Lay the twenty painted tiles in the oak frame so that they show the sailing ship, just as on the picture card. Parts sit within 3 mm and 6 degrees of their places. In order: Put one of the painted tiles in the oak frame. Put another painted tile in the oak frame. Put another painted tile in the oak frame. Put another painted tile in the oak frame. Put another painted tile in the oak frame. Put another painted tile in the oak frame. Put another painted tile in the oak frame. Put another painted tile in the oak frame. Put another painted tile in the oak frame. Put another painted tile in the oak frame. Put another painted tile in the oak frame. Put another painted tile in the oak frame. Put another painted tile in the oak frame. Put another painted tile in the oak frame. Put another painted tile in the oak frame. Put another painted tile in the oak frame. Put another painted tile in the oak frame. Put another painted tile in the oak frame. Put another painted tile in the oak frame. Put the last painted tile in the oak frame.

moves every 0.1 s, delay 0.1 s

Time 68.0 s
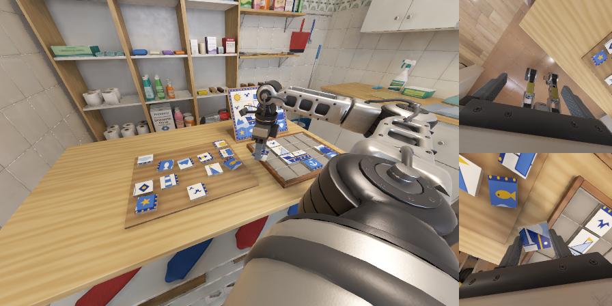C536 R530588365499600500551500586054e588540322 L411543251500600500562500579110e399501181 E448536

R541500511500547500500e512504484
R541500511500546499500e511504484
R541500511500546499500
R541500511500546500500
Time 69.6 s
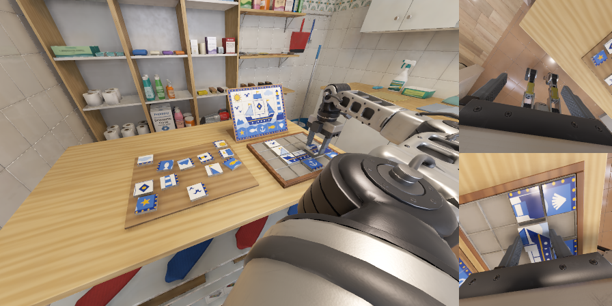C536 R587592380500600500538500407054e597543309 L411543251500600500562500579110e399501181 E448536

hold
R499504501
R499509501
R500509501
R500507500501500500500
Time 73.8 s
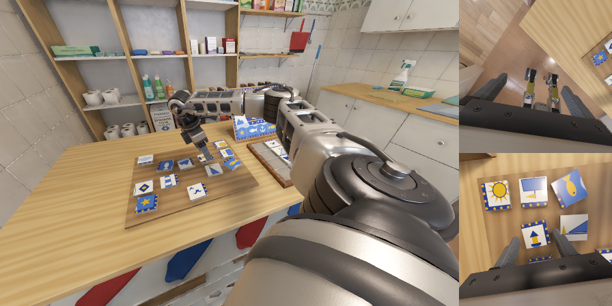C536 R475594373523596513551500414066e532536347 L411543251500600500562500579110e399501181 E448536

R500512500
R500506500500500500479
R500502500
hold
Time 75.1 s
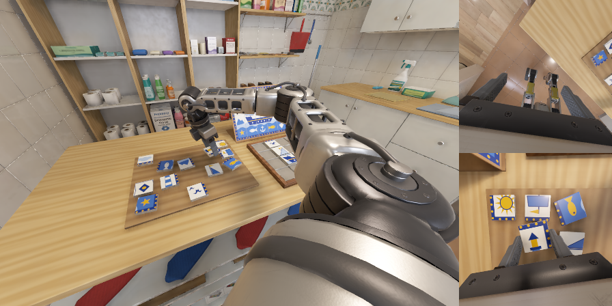C536 R484590377521596516561500421054e540536347 L411543251500600500562500579110e399501181 E448536

R554493520500481500500
R556496521500480500500
R557499521500480499500
R557500521501480499500
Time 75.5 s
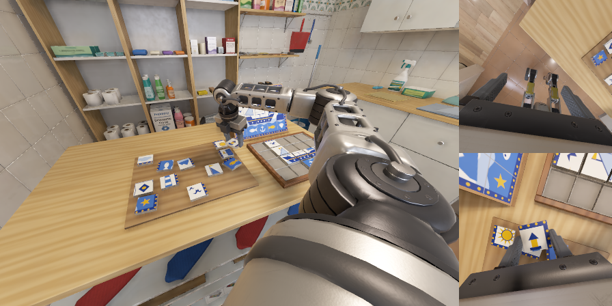C536 R508588386515597521581500442054e561536342 L411543251500600500562500579110e399501181 E448536

R556500521501479500500
R556500521500479500500
R557500520500479500500e528506476
R557500520500479500500e522508478
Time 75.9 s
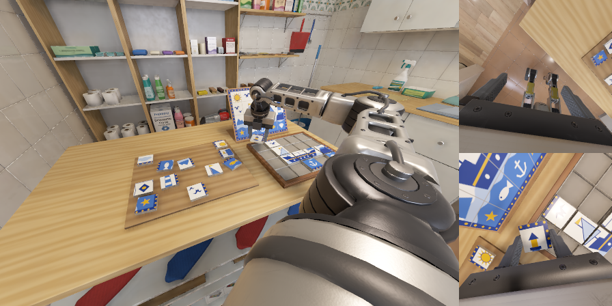C536 R533588395508596525595500469054e578538331 L411543251500600500562500579110e399501181 E448536

R556500520500479499500
R556500520500479499500
R556500520501479499500
R556501520501479500500
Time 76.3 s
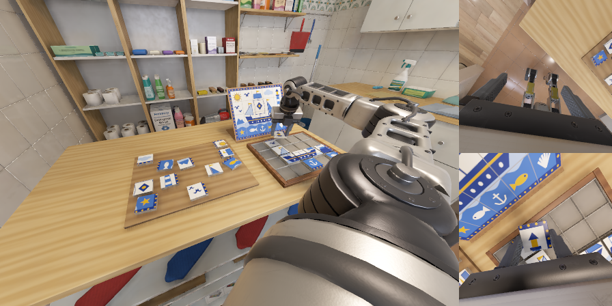C536 R559587404499597526600500501054e587540324 L411542251500600500562500579110e399501181 E448536

R555503519500480500500
R549506517500482499500
R541508515501485499500
R529508511501488499500
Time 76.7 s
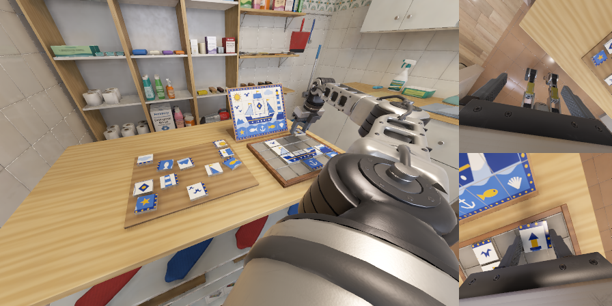C536 R582589412492596525596501529054e585539325 L411543251500600500562500579110e399501181 E448536

R519506507500492499500
R509503503500496499500
R502500501
hold
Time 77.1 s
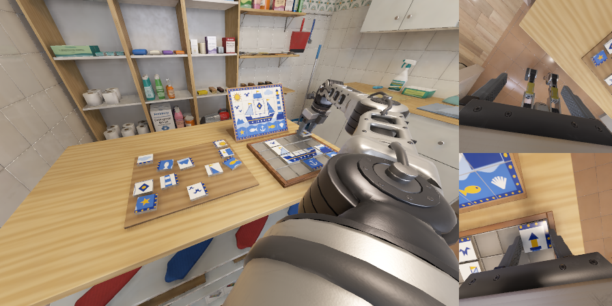C536 R589591414490596525592500538054e580538330 L411543251500600500562500579110e399501181 E448536

hold
hold
R501505500
R502509500
R501509500
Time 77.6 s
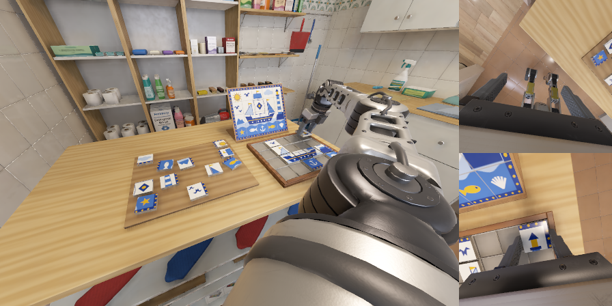C536 R589592414490596525592500538054e580538330 L411543251500600500562500579110e399501181 E448536

R500507500
R500504500
R500503500500500500512
hold
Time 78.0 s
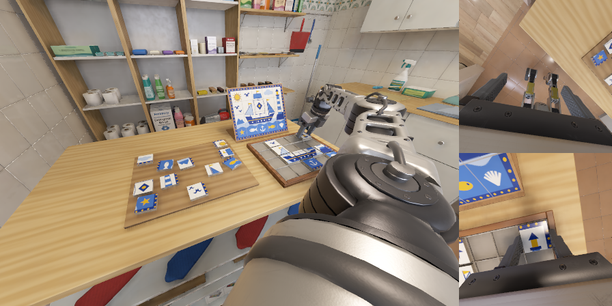C536 R589595414490596525592500538054e580539330 L411543251500600500562500579110e399501181 E448536

hold
hold
R501501500
R501496500
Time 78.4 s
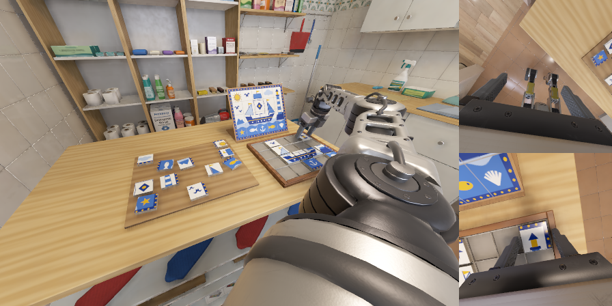C536 R589595415490596525592500538066e580539330 L411543251500600500562500579110e399501182 E448536

R499491500500499501500
R493487497499494500500
R486485495499488499500
R477487492499479499500
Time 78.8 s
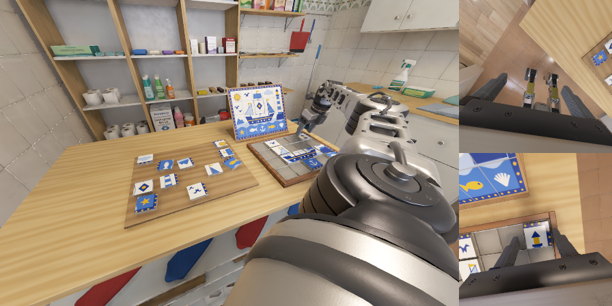C536 R587591414489597523590500544066e580538330 L411543251500600500562500579110e399501181 E448536

R469490488498471499500
R460494485497463498500
R454498482497458497500
R452500481498456497500
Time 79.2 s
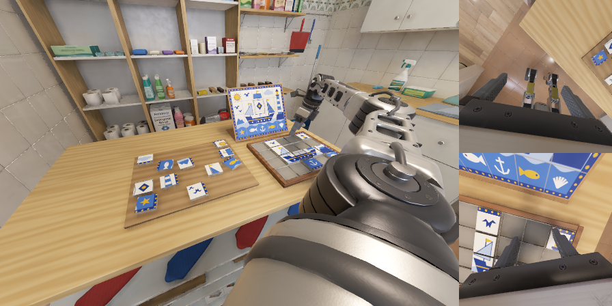C536 R572587408482598513559500581066e581538329 L411542251500600500562500579110e399501181 E448536

R452500482499455497500
R453500482499455496500
R453501482499455496500
R454500483500455497500
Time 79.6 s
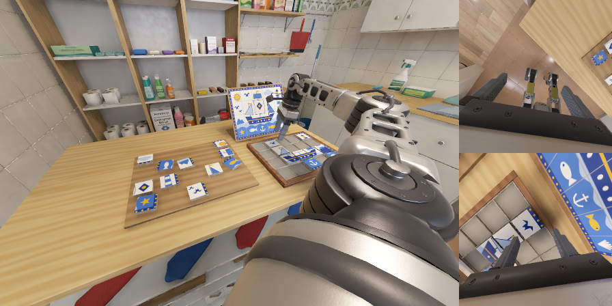C536 R551587400484599499493500600066e580538330 L411543251500600500562500579110e399501181 E448536

R454500483501455497500
R454500483502455497500
R454500484502455497500
R454500485503456498500e482494511 Le500499500
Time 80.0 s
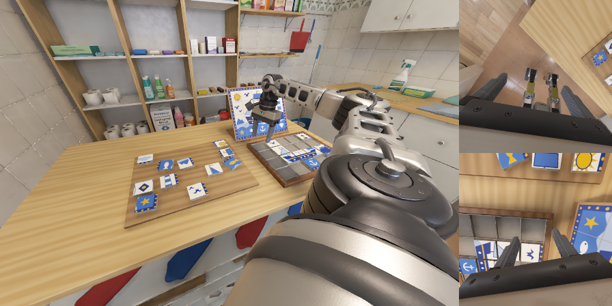C536 R530587392493599493430500572066e574537335 L411543251500600500562500579110e399501181 E448536

R454501485503456498500
R451504484504452499500
R453510485504455499500
R460511487503461501500
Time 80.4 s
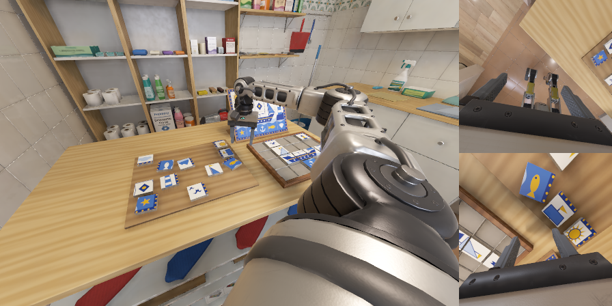C536 R510589385500600496401500511066e565536340 L411543251500600500562500579110e399501181 E448536

R466509489502468501500
R475507492502477501500
R483504495502484501500
R492502498501492500500
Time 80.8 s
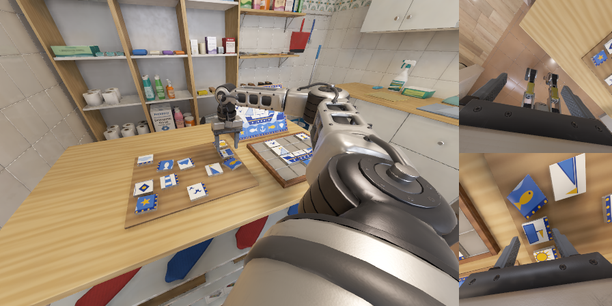C536 R496593381500600500406500467066e558535343 L411543251500600500562500579110e399501181 E448536

R498501499500498500500
hold
hold
hold
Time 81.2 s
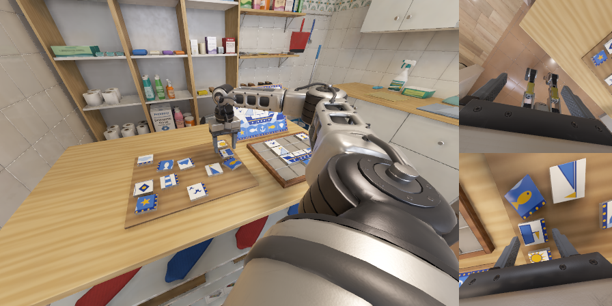C536 R495593381500600500407500463066e557535343 L411543251500600500562500579110e399501181 E448536

R501501502
R502503504
R502510503
R501515501
R500512500
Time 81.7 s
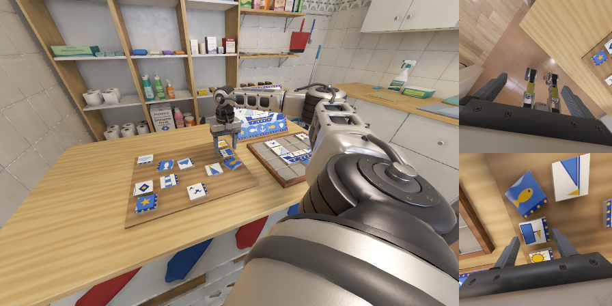C536 R495595382500600500407500463066e557536343 L411543251500600500562500579110e399501181 E448536

R500507500500500500479
hold
hold
hold
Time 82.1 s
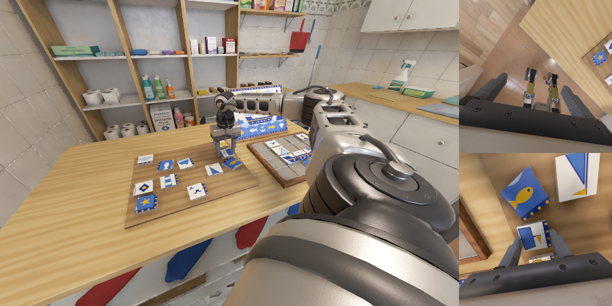C536 R496599382500600500407500463054e556537343 L411543251500600500562500579110e399501181 E448536

R500499500
R500495500
R501489500
R507486502500505500500
R516484505500511500500
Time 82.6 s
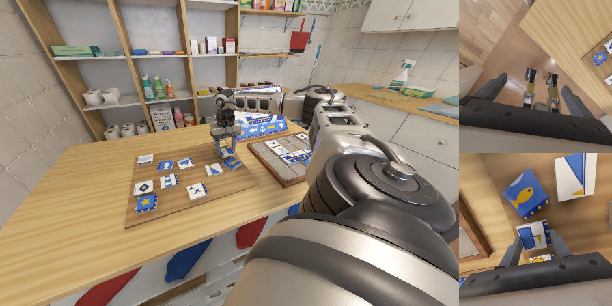C536 R496597382500600500407500463054e557536343 L411543251500600500562500579110e399501181 E448536

R528484509500519500500
R539485512500526500500
R549489516500533500500
R556493518500538500500
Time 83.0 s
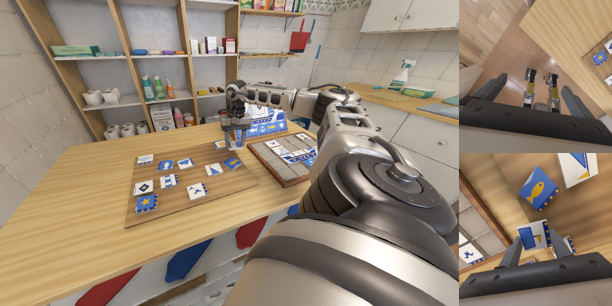C536 R508590385500600500400500490054e564536340 L411543251500600500562500579110e399501181 E448536

R559496519500540500500
R559499519500540500500
R559501519500540499500
R558503519500539499500
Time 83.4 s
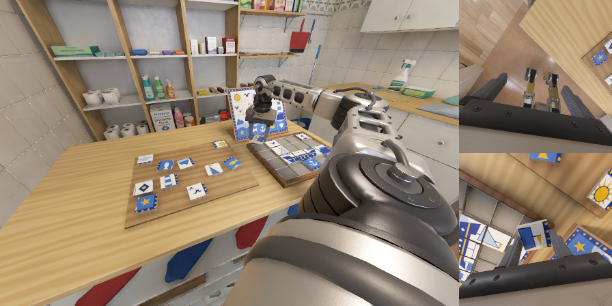C536 R533588394499600500413499549054e574537334 L411543251500600500562500579110e399501181 E448536

R552507516500535500500
R543509513500529500500
R531508510500521499500
R520506507500514499500
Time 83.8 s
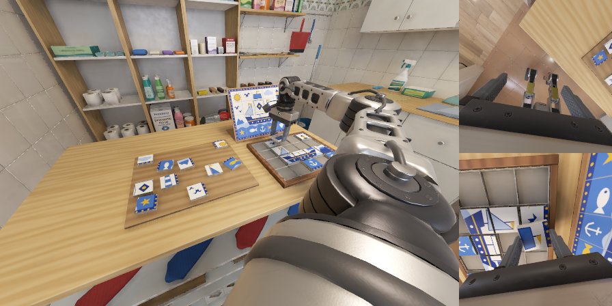C536 R556591401499600500450500587054e577538332 L411543251500600500562500579110e399501181 E448536

R510503504501507500500
hold
hold
hold
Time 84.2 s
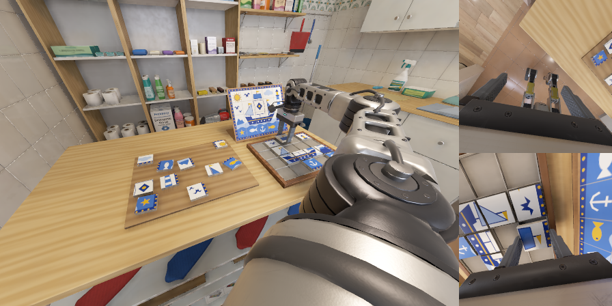C536 R562592403500600500462499593054e577538332 L411543251500600500562500579110e399501181 E448536

hold
R500504500
R501508501
R501509501
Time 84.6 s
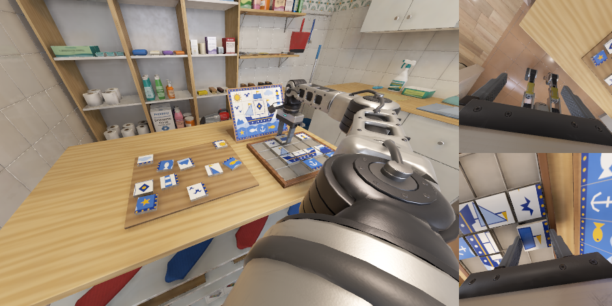C536 R562594403500600500462499592054e577538332 L411543251500600500562500579110e399501181 E448536

R500507501
R500504500
R500503500500500500512
hold
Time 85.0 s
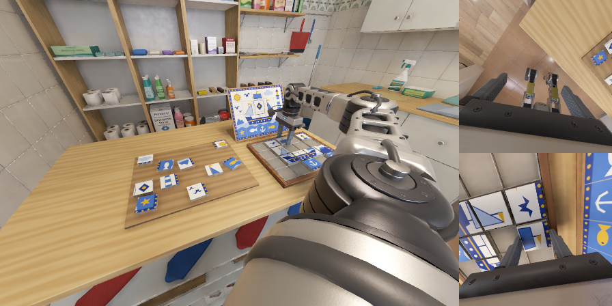C536 R562596403500600500462500592054e577538332 L411543251500600500562500579110e399501181 E448536

hold
hold
R500500500
R500496500
R499490500
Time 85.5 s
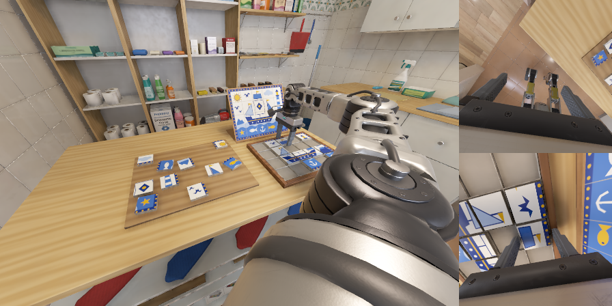C536 R562596403500600500462499592066e577538332 L411543251500600500562500579110e399501181 E448536

R492486497
R483485493499500500500
R470486489499500501500
R458489486499501502500
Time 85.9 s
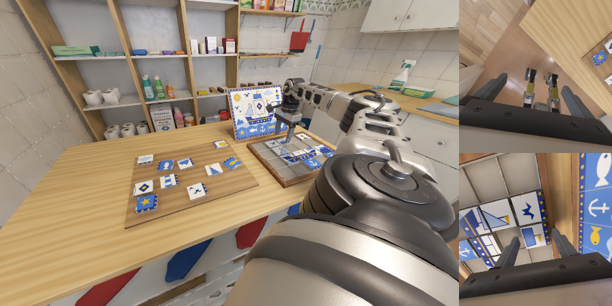C536 R558591402499600500462500593066e577538332 L411543251500600500562500579110e399501181 E448536

R447494482499501503500
R440499480498500504500
R436500480498500504500
R435500480498501503500
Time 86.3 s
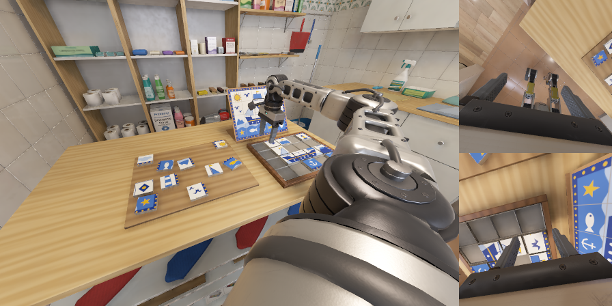C536 R536588394495600498463500593066e576537333 L411543251500600500562500579110e399501181 E448536

R435500481498501503500
R435500482499501504500
R435500483499501504500e470496515 Le500500499
R435500484499500504500
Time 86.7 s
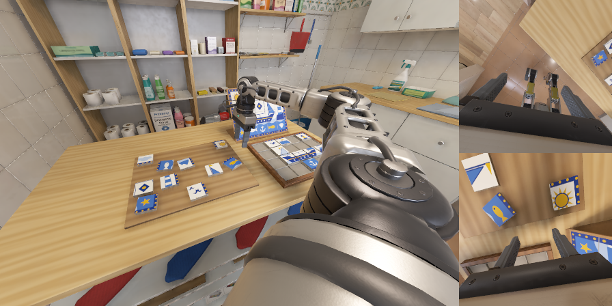C536 R507588386491599496464500593066e566537339 L411543251500600500562500579110e399501181 E448536

R435499486499500504500
R435500486498501503500
R434500487498501504500
R434500488499501504500
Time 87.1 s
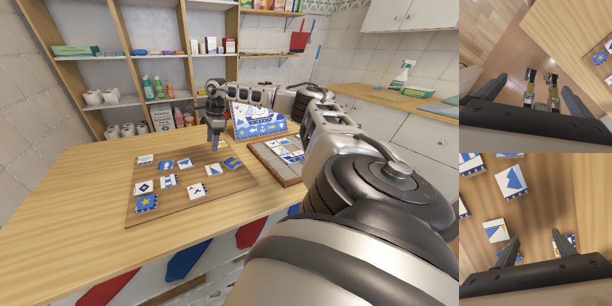C536 R478588379486599494465500594066e548536346 L411543251500600500562500579110e399501181 E448536

R434499489499501504500
R434500489499500503500
R434504490499500504500
R435507492500501504500
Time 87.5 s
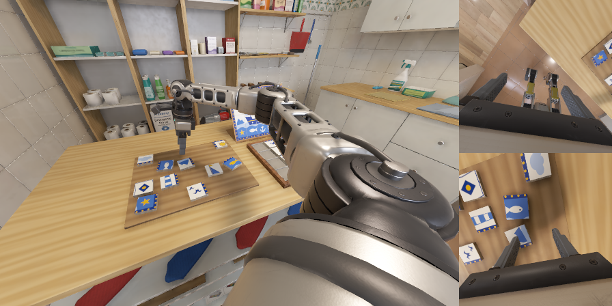C536 R448588374481598492466501594066e524536347 L411543251500600500562500579110e399501181 E448536

R443510494500501503500
R452511495500500503500
R465509497
R477505499500500502500
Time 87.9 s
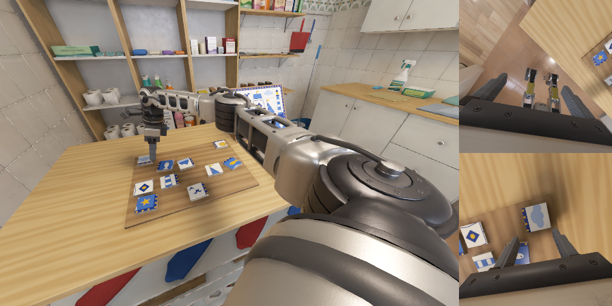C536 R423592370476597491466501594066e499539340 L411543251500600500562500579110e399501181 E448536

R488502500
hold
hold
hold
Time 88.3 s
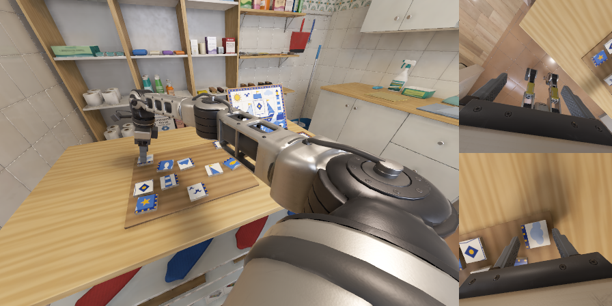C536 R416593370475596491466500594066e490540334 L411543251500600500562500579110e399501181 E448536

hold
R501509500
R501516500
R500514500
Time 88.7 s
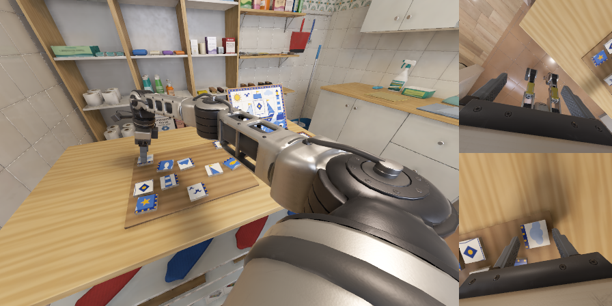C536 R416595370474596491466500594066e490540335 L411543251500600500562500579110e399501181 E448536

R499507500500501500479
hold
hold
hold
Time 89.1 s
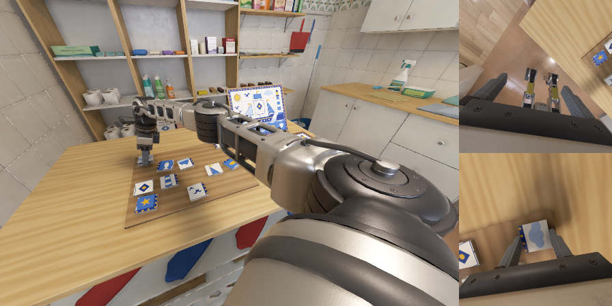C536 R416599370474596491467500594054e490542335 L411543251500600500562500579110e399501181 E448536

hold
R500495500
R502489500
R508485502500504500500
R517485503500510500500
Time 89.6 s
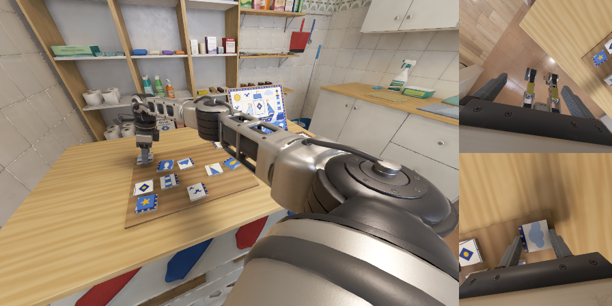C536 R417596370475596491468500595054e491541335 L411543251500600500562500579110e399501181 E448536

R531484505500517500500e547487523 Le500500501
R543484507500523500500
R554489509499530500500
R561494510499535500500
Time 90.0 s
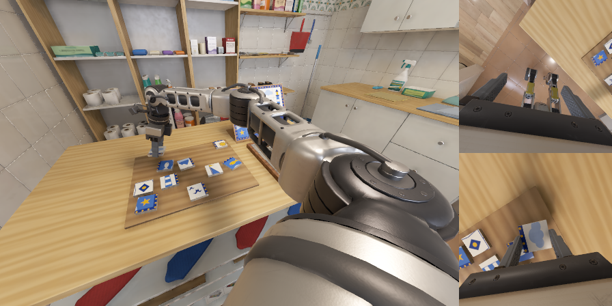C536 R432589373473596500497499600054e510536344 L411543251500600500562500579110e399501181 E448536

R565497511499536500500
R566499512500536499500
R566500513500536499500
R565500514499537500500
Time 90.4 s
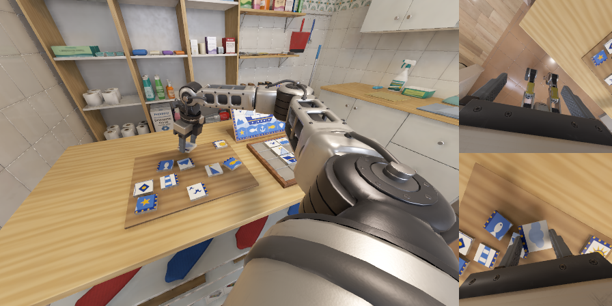C536 R461588378477596514550500586054e539535347 L411543251500600500562500579110e399501181 E448536

R566500515499537500500
R566500516500536499500
R566500516500536499500
R565500516500537500500
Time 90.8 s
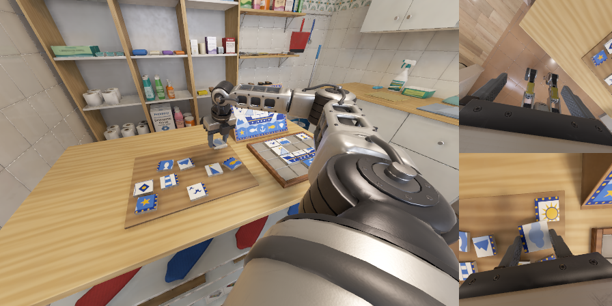C536 R491588385487596524589500546054e561536342 L411543251500600500562500579110e399501181 E448536

R565500516500537500500
R566500516499536499500
R566500517499536499500
R564500518500536500500
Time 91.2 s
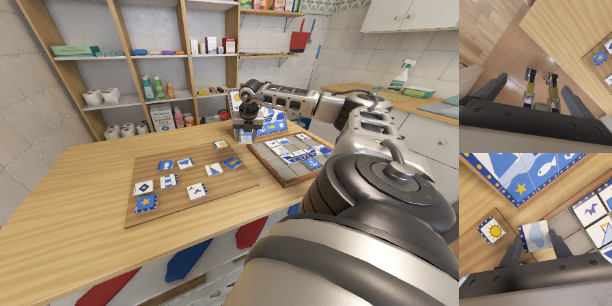C536 R520588392502597526600500491054e575538334 L411543251500600500562500579110e399501181 E448536

R564500518501536500500
R565500518500536499500
R564501519500536499500
R562503519500535499500e499502501
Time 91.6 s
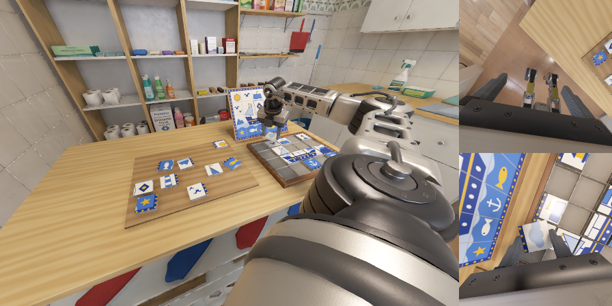C536 R549588400516597521580500439054e581538329 L411543251500600500562500579110e399501181 E448536

R554506517500531499500e495502504
R545508514500526500500
R533508510501519500500
R521506507501512499500
